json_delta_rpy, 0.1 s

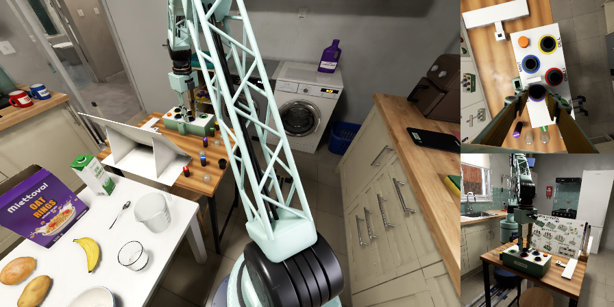R 840 -310 111, 0 0 -100, 9 -100 0, 46. Base. Camera 39 152 659, 52 -51 -69, -70 -71 0

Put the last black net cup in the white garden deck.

{"arm": {"position": {"x": 0.1, "y": -0.1, "z": 4.0}}}
